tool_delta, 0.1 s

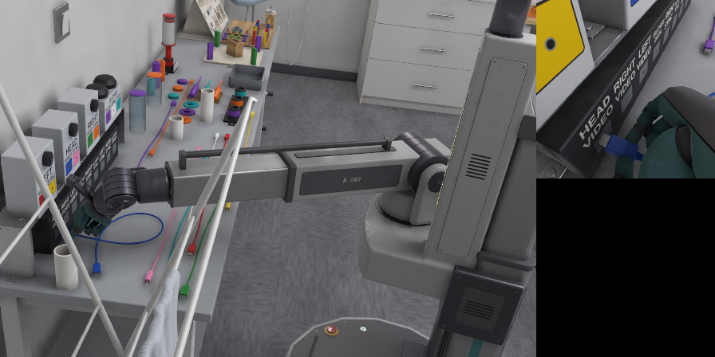R -375 842 1174, -56 79 -25, -7 25 97, 0, tips 16 36 105, 19 60 103, 7 32 70, -8 29 63, -17 31 56. Base. Camera 874, 5 48 88, 99 -10 0

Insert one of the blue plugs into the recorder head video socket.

R497501499494497500500t504521484i504480486m500500500r500500498l501499501 B500500500
